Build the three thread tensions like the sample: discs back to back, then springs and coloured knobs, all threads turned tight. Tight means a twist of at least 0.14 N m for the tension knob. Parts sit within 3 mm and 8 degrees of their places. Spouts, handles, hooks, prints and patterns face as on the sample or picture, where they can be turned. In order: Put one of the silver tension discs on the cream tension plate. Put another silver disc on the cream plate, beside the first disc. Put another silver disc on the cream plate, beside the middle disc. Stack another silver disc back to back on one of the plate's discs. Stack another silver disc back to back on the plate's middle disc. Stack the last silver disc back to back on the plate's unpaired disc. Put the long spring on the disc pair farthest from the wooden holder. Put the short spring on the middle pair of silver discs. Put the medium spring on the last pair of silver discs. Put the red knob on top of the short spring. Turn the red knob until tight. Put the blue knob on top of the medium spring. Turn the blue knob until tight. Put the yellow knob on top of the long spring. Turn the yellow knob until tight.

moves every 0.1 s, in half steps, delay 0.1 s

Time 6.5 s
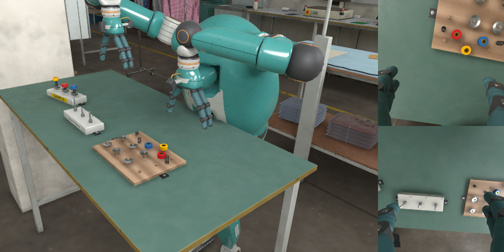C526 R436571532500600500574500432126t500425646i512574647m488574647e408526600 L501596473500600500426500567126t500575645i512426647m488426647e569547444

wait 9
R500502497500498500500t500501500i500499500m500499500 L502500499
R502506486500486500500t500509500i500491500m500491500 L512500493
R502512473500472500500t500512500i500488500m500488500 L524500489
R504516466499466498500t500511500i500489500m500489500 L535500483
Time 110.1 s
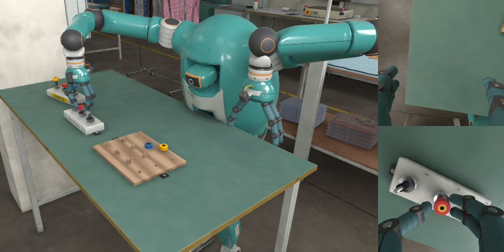C526 R403613530500600500596500474027t500477646i512521647m488521646e402547605 L546596451501600500426500567126t500575645i512426647m488426647e619536465

R500500497498390501500
R500498497498388501500
R502498499500388500500e500500500
R502500499500390500500t500503500i500497500m500497500
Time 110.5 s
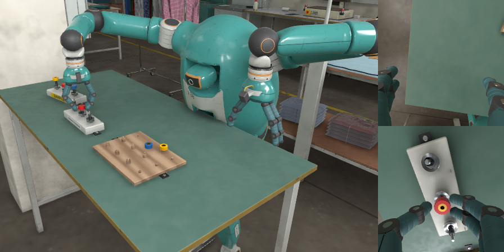C526 R403613530500600500584500554027t500477646i512521647m488521646e402548605 L546596451501600500426500567126t500575645i512426647m488426647e619536465

R502500499498390501500t500504499i500497499m500498500
R503502500500402500500t500503500i500496500m500497500
R500500500500480500500t500505500i500495500m500495500e500498500
R498500501500566500500
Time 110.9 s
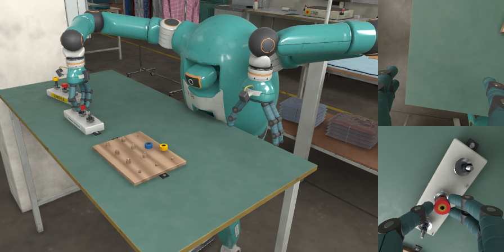C526 R403613530500600500521500598022t500480645i512519646m488519646e402549604 L545596451501600500426500567126t500575645i512426647m488426647e619536465

R498500501500604500500t500502500i500501500m500495500
R497500500500612500500t500502499i500498499m500499499e501494502
R498500501500612500500t500507497i500494498m500496498
R498500501500612500500t500510496i500491497m500494497
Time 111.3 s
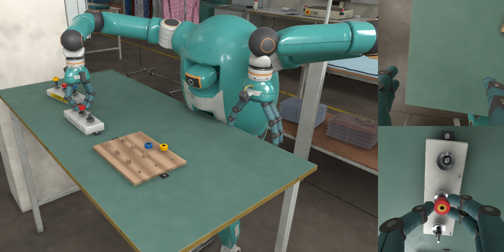C526 R403613530500600500574500567018t500482646i512518647m488517647e402548605 L545596451501600500426500567126t500575645i512426647m488426647e619536465

R498500501502610499500m500493498e501492502
R500500503502610499500
R501500502500612500500t500508497
R501500502500610500500
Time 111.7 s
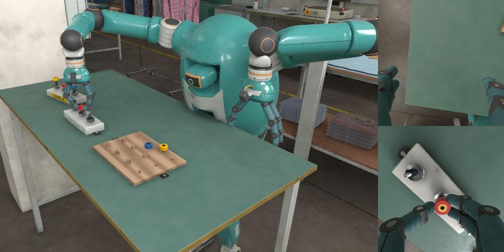C526 R402613530500600500599500489016t500483645i512516646m488516646e402547605 L545596451501600500426500567126t500575645i512426647m488426647e619536465

R501500502500610500500
R501500502500610500500e501492502
R501500502500610500500
R503500500502612499500
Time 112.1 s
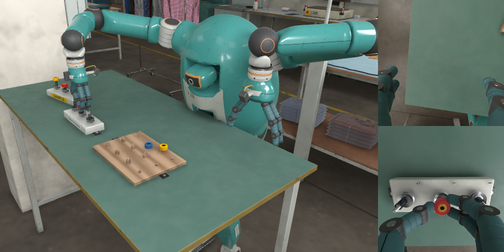C526 R403613531500600500560500420016t500483645i512516646m488516646e402547605 L545596451501600500426500567126t500575645i512426647m488426647e619536465

R503500500502610499500e500496497
R503500500500610500500i500493498
R503500500500612500500
R502500499500612500500e502492499
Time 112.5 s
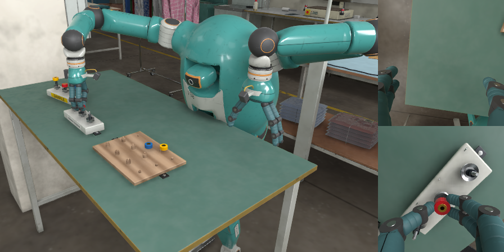C526 R403613531500600500480500402016t500483645i512516646m488516646e402546605 L545597451501600500426501567126t500575645i512426647m488426647e619536465

R502500499500612500500
R502500499500610500500
R502500499500612500500
R502500499500612500500e502490499
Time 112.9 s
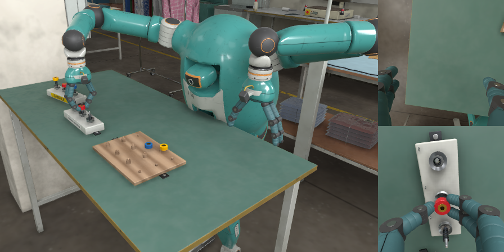C526 R403613531499600500414500449016t500483645i512516647m488516646e402545605 L546596451501600500426500567126t500575645i512426647m488426647e619536465

R502500499499612498500
R500500497499610498500
R499500498502610499500
R499500498502612499500t500506498i500494498m500494498e502490496
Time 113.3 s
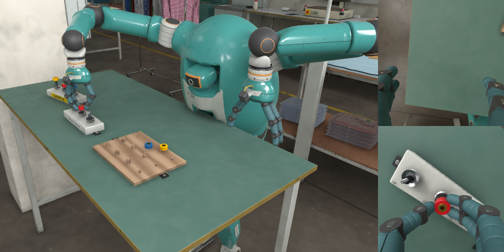C526 R403613530500600500404500529016t500483645i512516647m488516646e402544605 L545596451501600500426500567126t500575645i512426647m488426647e619536465

R499500498500612500500t500502499i500498499m500498499
R499500498500604500500t500499500i500501500m500501500
R500500500500566500500t500498500i500502500m500502500
Rt500497500i500504500m500504500
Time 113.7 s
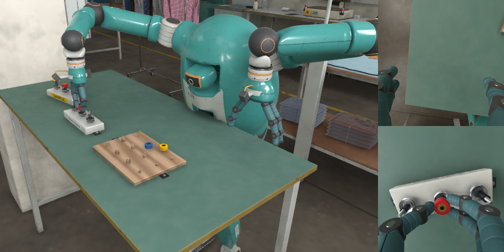C526 R403613530500600500456500590018t500482645i512517647m488517646e403542604 L546596451501600500426500567126t500575645i512426647m488426647e619536465

Rt500497500
R500500500500500500500
R500500500500492500500i500502500
R500500500500454500500t500499500i500501500
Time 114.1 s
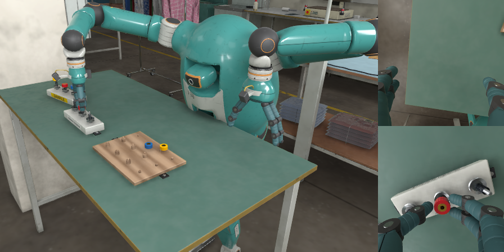C526 R403613530500600500465500594024t500479645i512520647m488520646e403542604 L546596451501600500426500567126t500575645i512426647m488426647e619536465

R500500500500412500500
R501500502500394500500e500500500
R501500502500390500500
R501500502500390500500
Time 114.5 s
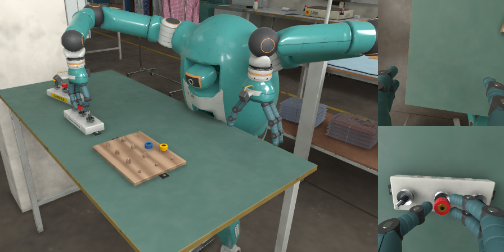C526 R403613530500600500422500562026t500478645i512521647m488521647e403543604 L545596451501600500426500567126t500575645i512426647m488426647e619536465

R501500502500390500500
R500500503498388501500e500502503
R498500501498388501500
R498500501500390500500
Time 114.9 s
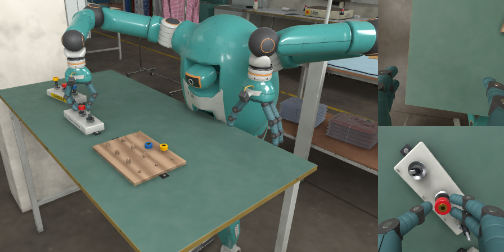C526 R404613530500600500401500483026t500478645i512521647m488521647e402544605 L545597451501600500426500567126t500575645i512426647m488426647e619536465

R498500501500390500500
R498500501500390500500e500502503
R498500501500390500500
R498500501500390500500
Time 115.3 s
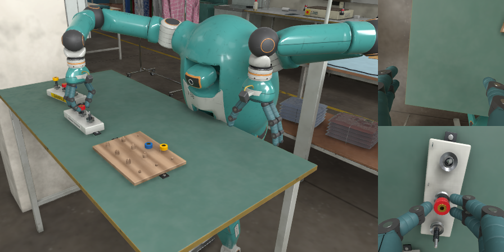C526 R403613531500600500446500416026t500478645i512521647m488521647e402545605 L545596451501600500426500567126t500575645i512426647m488426647e619536465

R498502501500388500500e500500500
R499500498500388500500
R499498498500390500500
R497500500500390500500
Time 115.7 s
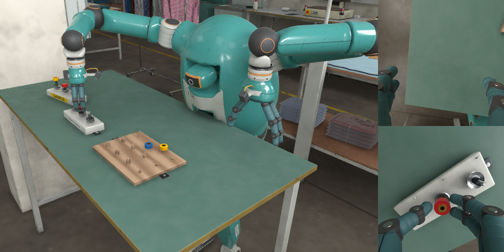C526 R403613531500600500526500403026t500478645i512521647m488521647e402546605 L545596451501600500426500567126t500575645i512426647m488426647e619536465

R496500498498388501500e500502500
R499502498498388501500
R500500497500390500500
R500502497500388500500
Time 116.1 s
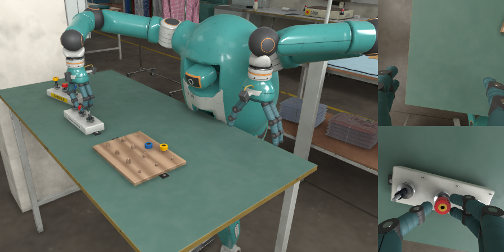C526 R402613530500600499589500454026t500478645i512521647m488521647e402547605 L545596451500600500426500567126t500575645i512426647m488426647e619535465

R500500497500388500500e499502496
R502500499500390500500
R502498499498390501500
R502498499498390501500e500502500
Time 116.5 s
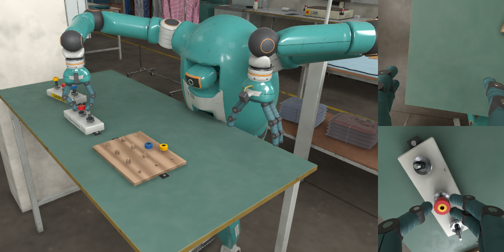C526 R403613530500600500593500536026t500478645i512521647m488521647e402548605 L545597451501600500426500567126t500575645i512426647m488426647e619536465

R502500499500390500500t500503500i500497500m500497500
R502500499500388500500t500503499i500497499
R500502500500404500500t500503500i500497500e500500500
R500500500500482500500t500504500i500495500m500495500
